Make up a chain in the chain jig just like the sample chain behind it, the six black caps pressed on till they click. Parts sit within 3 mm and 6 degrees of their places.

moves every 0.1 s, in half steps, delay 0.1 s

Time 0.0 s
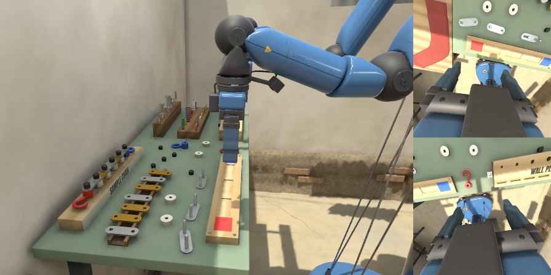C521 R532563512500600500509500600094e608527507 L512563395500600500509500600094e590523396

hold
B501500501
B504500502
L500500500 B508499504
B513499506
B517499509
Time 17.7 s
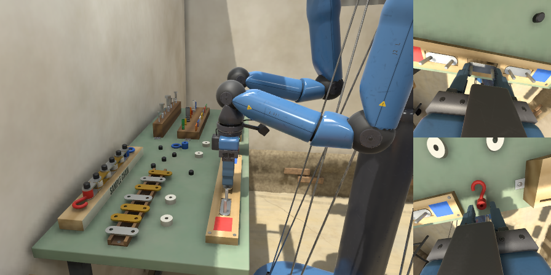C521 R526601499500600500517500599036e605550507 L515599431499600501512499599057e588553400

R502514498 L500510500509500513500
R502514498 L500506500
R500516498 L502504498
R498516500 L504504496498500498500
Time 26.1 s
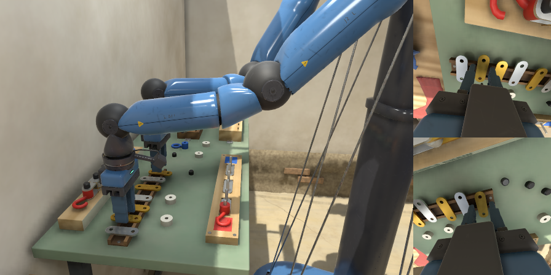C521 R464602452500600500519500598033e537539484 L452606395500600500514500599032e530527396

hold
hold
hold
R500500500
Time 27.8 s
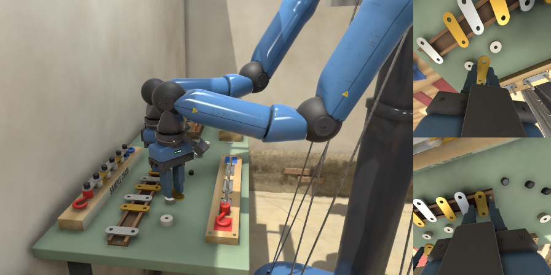C521 R464602451500600500519500598033e537539484 L482595406500600500578500562024e559546400

L611490542500580498500
L605498540500578500500
L593504535500568500500
L568508525500550498500
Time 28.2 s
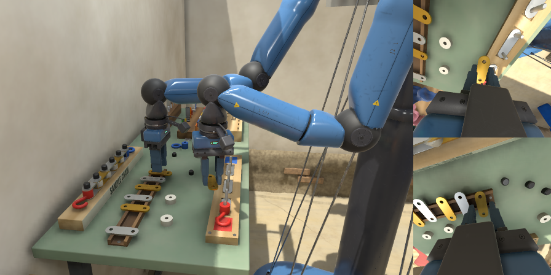C521 R464602451500600500519500598033e537539484 L506593415499600500600501508024e580552400

L539508515500530498500
L517506509500514498500
L504502504
hold
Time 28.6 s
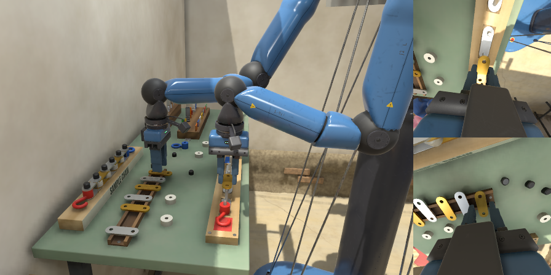C521 R464602451500600500519500598033e537539484 L513595418500600499599500488024e589553399

hold
R502510500 L502502500
R504520498 L500508500
R504518498 L500510500500502500500
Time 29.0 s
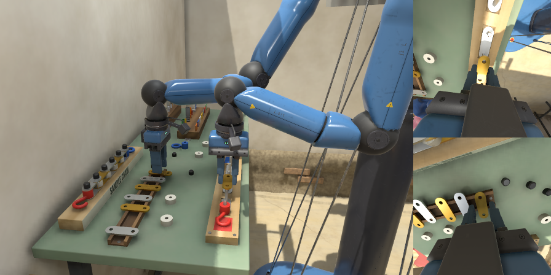C521 R464604451500600500519500598033e537539484 L513595418500600500599500488024e589553399

R502512500500500502467 L500512500
R500508500 L500520500
R500504500500500500500 L500528500
L502532500
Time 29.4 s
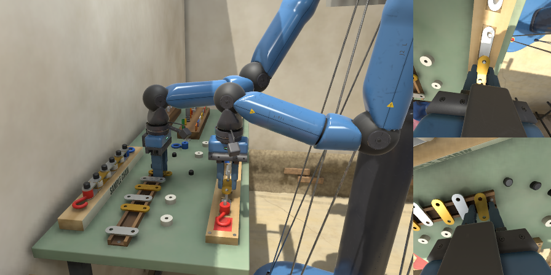C521 R465606451500600500519500598025e537539484 L513599418500600500599499487024e589553398

L502530500500500502510
L500520500500500502509
L500510500
hold
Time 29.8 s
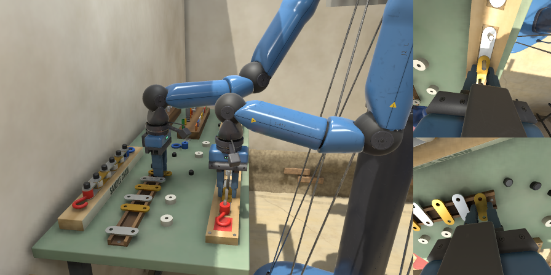C521 R464606451500600500519500598024e537539484 L513605418500600500599500487032e591553398

hold
R500498500
R502492500500498500500 L500498500
R510478499500492500500 L500494500
R522468496500482500500 L500490500
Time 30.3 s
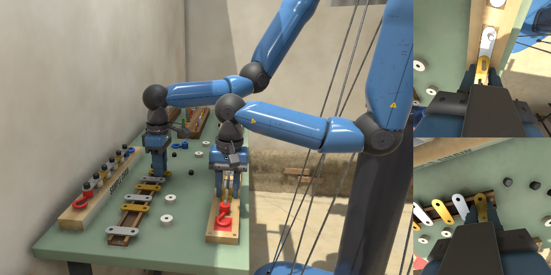C521 R465606451500600500518500598024e537539484 L513605418500600500599500487033e591553398

R540468493500464500500 L500480500
R558472492500450500500 L498470498500496500500
R567476489500440500500 L487454491500488500500
R573480489500434498500 L473446482500476500507
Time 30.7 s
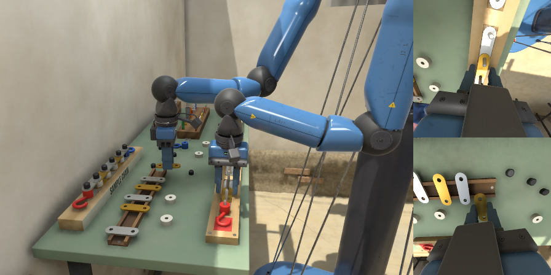C521 R473599450499600500493500600024e545543486 L513601418500600500599500488033e590553398

R575482488500432498500 L452460472500462500500
R575484486500432498500 L435480463500450498500
R575488486500432500500 L429498457500442498500
R573490487500432500500 L426512455500440500500
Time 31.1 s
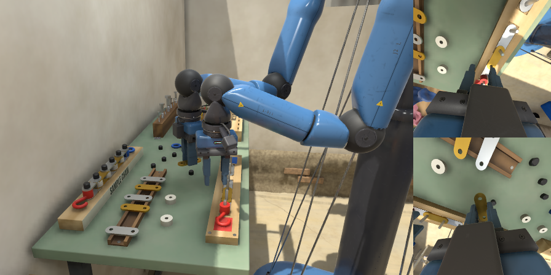C521 R489595447500600500445500583024e557548489 L503592412500600500599500516033e580552400

R575490488502432498500 L426522455500440502500
R575492488502432498500 L426526455500440502500
R569500489500436500500 L431528459500444500500
R561506489498444500500 L437528463498450500500
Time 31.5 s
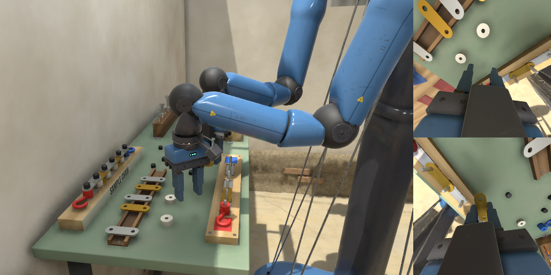C521 R506593445500600500410500545024e567551493 L487597402500600500581499558040e566549399

R544508493500460498500 L454522473498464502500
R526506496500476498500 L473516484500478502500
R514504499500488500500 L489508493
L498502498
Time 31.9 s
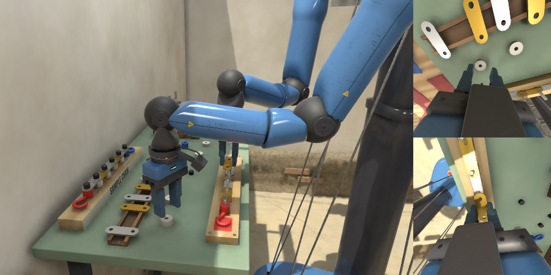C521 R516594443500600500401500514024e573552497 L476602396500600500561500579040e556545397

hold
hold
R500502500 L502512500
R498506500 L502526500
